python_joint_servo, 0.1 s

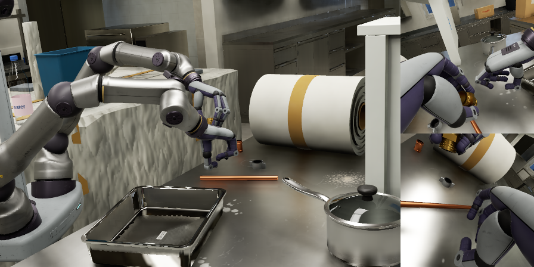R joints -9 43 59 10 44 -46, 686 -152 988, 13 8 -99, 72 68 14, 12, tips 17 26 115, 25 75 113, 6 36 97, -11 30 87. L joints -26 39 68 1 31 5, 647 -35 1082, 5 -44 -90, -93 32 -20, 22, tips 16 -29 136, 24 -66 137, 5 -69 138, -13 -64 134. Camera 837 -1513 1472, -15 95 -27, 99 13 -9
right.servo_j([-0.153, 0.757, 1.028, 0.171, 0.767, -0.804])
right.gripper.move(0.012)
right.move_thumb(0.017, 0.026, 0.115)
right.move_index(0.025, 0.075, 0.113)
right.move_middle(0.006, 0.036, 0.097)
right.move_ring(-0.011, 0.030, 0.087)
left.servo_j([-0.459, 0.684, 1.187, 0.023, 0.537, 0.093])
left.gripper.move(0.022)
left.move_thumb(0.016, -0.029, 0.136)
left.move_index(0.024, -0.066, 0.137)
left.move_middle(0.005, -0.069, 0.138)
left.move_ring(-0.013, -0.064, 0.134)

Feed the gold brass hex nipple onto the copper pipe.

right.servo_j([-0.185, 0.843, 0.922, 0.231, 0.834, -0.918])
right.gripper.move(0.006)
right.move_thumb(0.018, 0.032, 0.113)
right.move_index(0.025, 0.070, 0.111)
right.move_middle(0.005, 0.035, 0.094)
right.move_ring(-0.011, 0.029, 0.084)
left.servo_j([-0.400, 0.611, 1.202, 0.253, 0.532, -0.044])
left.gripper.move(0.008)
left.move_thumb(0.017, -0.044, 0.133)
left.move_index(0.023, -0.059, 0.135)
left.move_middle(0.005, -0.061, 0.135)
